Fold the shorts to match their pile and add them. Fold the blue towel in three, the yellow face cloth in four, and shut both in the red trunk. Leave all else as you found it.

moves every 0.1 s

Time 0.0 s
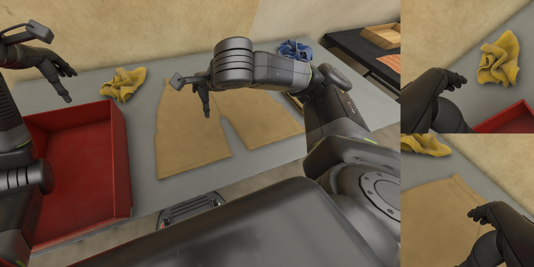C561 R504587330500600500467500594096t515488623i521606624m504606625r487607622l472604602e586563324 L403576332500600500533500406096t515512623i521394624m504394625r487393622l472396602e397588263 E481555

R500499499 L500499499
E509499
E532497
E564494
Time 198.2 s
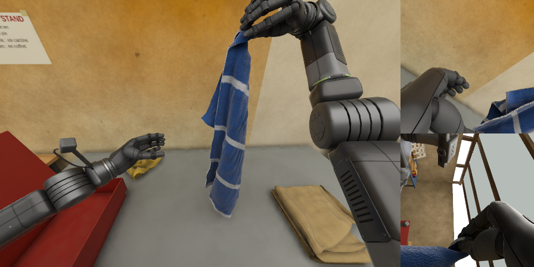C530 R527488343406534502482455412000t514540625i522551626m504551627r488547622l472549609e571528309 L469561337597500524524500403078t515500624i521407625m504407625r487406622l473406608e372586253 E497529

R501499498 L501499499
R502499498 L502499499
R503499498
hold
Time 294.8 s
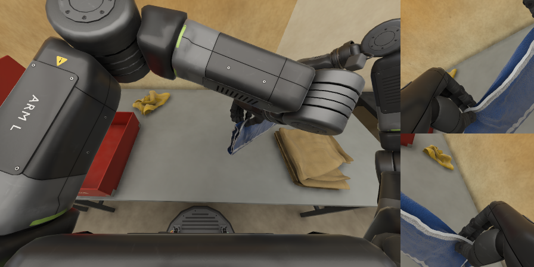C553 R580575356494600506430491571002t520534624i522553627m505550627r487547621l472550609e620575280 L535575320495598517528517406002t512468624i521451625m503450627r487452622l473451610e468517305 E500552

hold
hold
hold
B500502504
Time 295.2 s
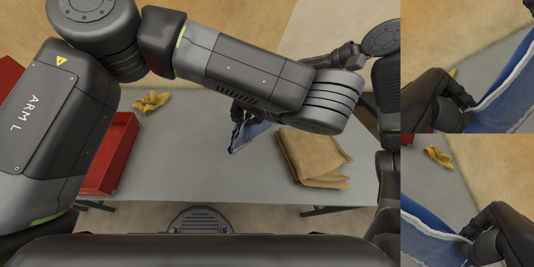C553 R580575356494600506430491571002t520534624i522553627m505550627r487547621l472550609e620575280 L535575320495598517528517406002t512468624i521451625m503450627r487452622l473451610e468517305 E500552

B501506513
B502512525
B503518536
R496498500 B504523546
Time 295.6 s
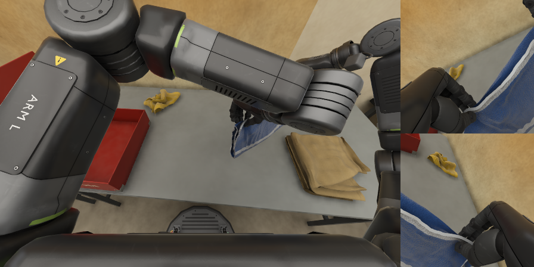C553 R579575356494600506430491571002t520534624i522554627m505550627r487547621l472550609e621575278 L534575320495598517528518406002t512468624i521451625m503450627r487452622l473451610e469517306 E500552

B504527555
B504530563
B504534569
B504536574
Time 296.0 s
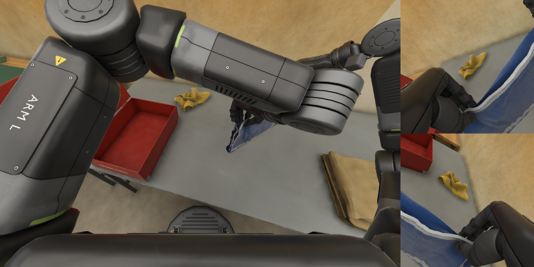C553 R580575356494600506430491571002t521534624i522554627m505549627r487547621l472550609e623574276 L534575320495598516528517406002t512468624i521451625m503450627r487451622l473451610e471517306 E500552

B504538578
B504538580
B504539580
B504538578
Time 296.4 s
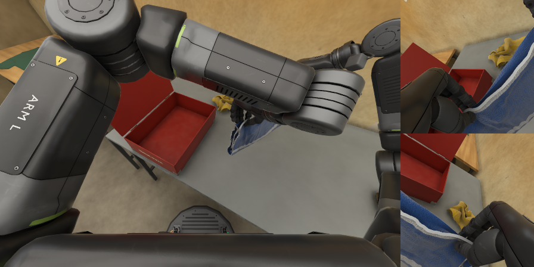C553 R580575356494600506430492571001t522535624i522554627m505549627r487547621l472550609e620574279 L535575320495598516528517406002t511468624i521451625m503450627r487451623l473451610e468517305 E500552

B504537575
B504534570
Rt499541478 B504531564
B504528557
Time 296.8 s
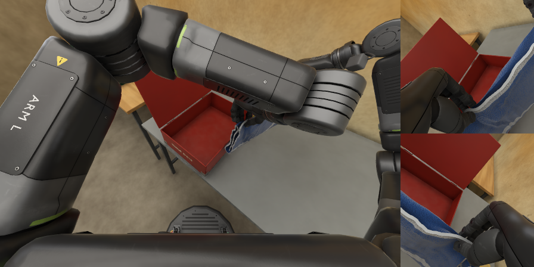C553 R581575356494600506430492571001t523535624i522554627m505548627r487547621l472550609e624574276 L535575320495598517528517406002t511468624i521452625m503450627r487451623l473451610e472517305 E500552

B503523548
R500499499 B502518538
L500499498 B502513528
B502508517
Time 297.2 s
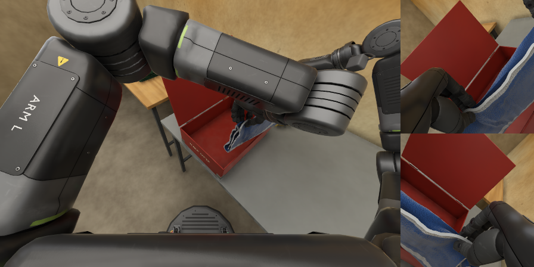C553 R581575356494600506430492571001t523535624i522554627m505548626r487547621l472550609e621575279 L536575320495598517528517406002t511468624i521452625m503450627r487451623l473451610e470517305 E500552

hold
hold
hold
hold
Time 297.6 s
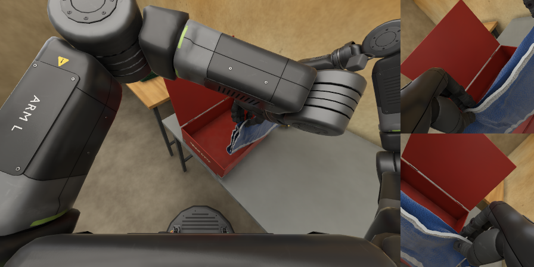C553 R581575356494600506430491571001t523535624i522554627m505548626r487547621l472550609e620575280 L535575320495598517528517406002t511468624i521452625m503450627r487451623l473451610e468517305 E500552

hold
hold
hold
hold
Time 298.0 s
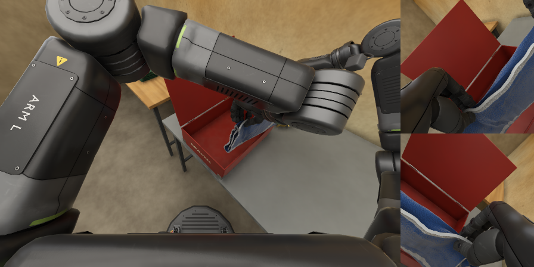C553 R580575356494600506430491571001t523535624i522554627m505548626r487547621l472550609e621575280 L535575320495598517528517406002t511468624i521452625m503450627r487451623l473451610e468517305 E500552

hold
hold
R498498499
L498499499
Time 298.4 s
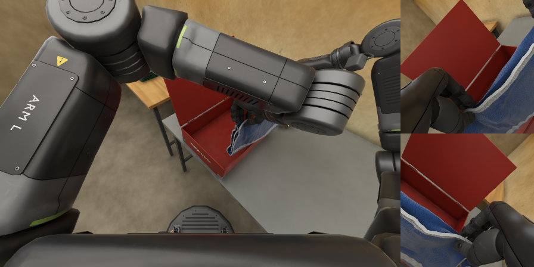C553 R580575356494600506430491571001t523535624i522554627m505548626r487547621l472550609e620575280 L535575320495598517528517406002t511468624i521452625m503450627r487451623l473451610e468517305 E500552

hold
hold
hold
hold
